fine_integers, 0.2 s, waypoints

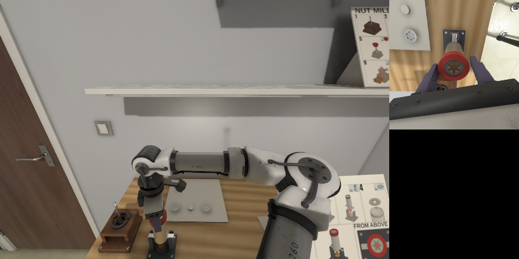R 542 151 174, 0 -1 -100, -95 -33 0, 64. Base. Camera 262 7 606, 92 7 -38, 8 -100 0
54225,15117,17446,25518,-18209,47,6360,0,0,0

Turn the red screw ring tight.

54234,15115,17490,26367,-16961,49,6360,9,-1,-1
